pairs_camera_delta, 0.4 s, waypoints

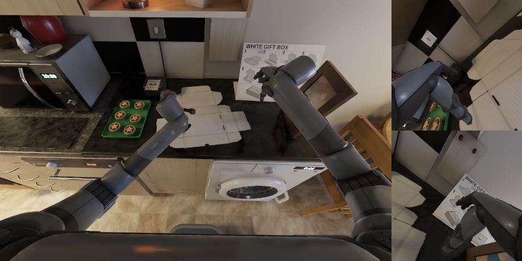R 291 -195 650, 1 39 92, 3 -92 39, 96, tips 17 -13 122, 29 106 123, 6 107 125, -18 107 121. L -121 -116 707, -18 32 93, 12 95 -30, 96, tips 17 13 122, 29 -106 123, 6 -107 125, -18 -107 121. Base. Head 1 52. Camera 589, 0 -61 -79

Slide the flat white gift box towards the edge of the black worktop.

R: position x=-91 y=+45 z=+79 rotation rx=+5.6 ry=+2.2 rz=-9.6 thumb thumb_x=+0 thumb_y=+0 thumb_z=+0 index index_x=+0 index_y=+0 index_z=+0 middle middle_x=+0 middle_y=+0 middle_z=+0 ring ring_x=+0 ring_y=+0 ring_z=+0 | L: position x=+0 y=+0 z=+0 middle middle_x=+0 middle_y=+0 middle_z=+0 | base forward=+0 left=+0 turn_left=+0.0
